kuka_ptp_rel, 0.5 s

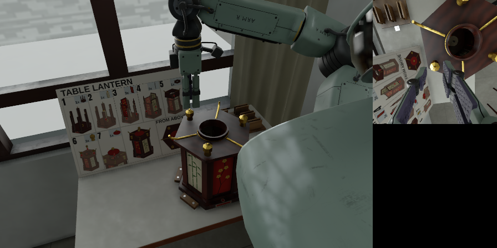R joints 47 123 -68 100 -53 102 163, 628 106 284, 1 0 -100, -99 16 -1, 32. Torso joints 603. Base. Camera 62 263 653, 76 -19 -62, -28 -96 -4

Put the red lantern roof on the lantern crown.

PTP_REL {A1 10.22, A2 -2.80, A3 7.34, A4 -1.02, A5 -0.49, A6 7.22, A7 -7.18}
GRIP(34.9)
SET_torso({t1 -1.3})
